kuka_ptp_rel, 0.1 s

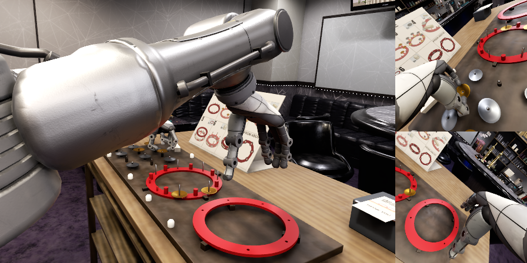R joints 59 89 -40 99 -91 69 -163, 602 -384 191, 0 0 -100, 98 17 0, 104, tips 9 -10 133, 25 112 135, 7 113 135, -11 113 131. L joints 79 73 -85 118 70 -40 45, 643 198 44, -7 -12 -99, -86 51 0, 17, tips 16 -27 122, 17 -74 124, 7 -47 70, -11 -45 61. Torso joints 584. Camera 283 -794 376, 44 87 -24, 89 -45 3

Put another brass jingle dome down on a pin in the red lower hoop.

L: PTP_REL {A1 0.74, A2 -0.02, A3 0.32, A4 -0.03, A5 0.99, A6 -0.60, A7 -0.24}
L: GRIP(2.7)
